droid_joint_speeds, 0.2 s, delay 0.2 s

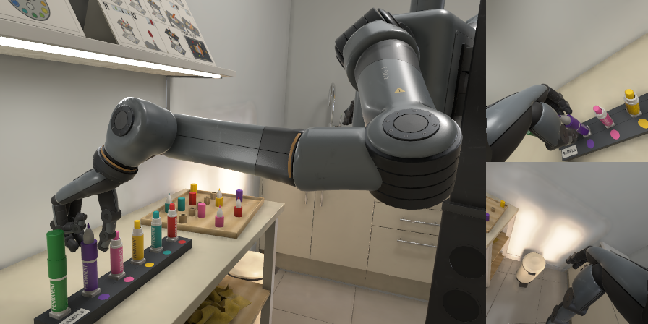R joints 48 147 -79 130 -48 22 159, 380 -424 282, 0 -1 -100, 100 -1 0, 96, tips 17 -13 122, 29 106 123, 6 107 125, -18 107 121. L joints -42 44 31 119 40 -59 28, 318 607 117, -1 -1 -100, -83 -56 1, 29, tips 17 -24 123, 26 -70 124, 6 -70 125, -13 -40 66. Torso joints 685. Base. Camera -230 813 358, 69 -70 -18, -71 -71 4

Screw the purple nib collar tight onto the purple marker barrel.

[0.00, -0.01, -0.01, -0.01, 0.00, 0.00, -0.01, 0.00, 0.000, 0.000, 0.000, 0.000, 0.000, 0.000, 0.000, 0.000, 0.000, 0.000, 0.000, 0.000, 0.00, -0.01, -0.01, 0.01, -0.05, 0.00, 0.03, 0.70, 0.000, 0.000, 0.000, 0.000, 0.000, 0.000, 0.000, 0.000, 0.000, 0.000, 0.000, 0.000, 0.000, 0.000, 0.000, 0.00]
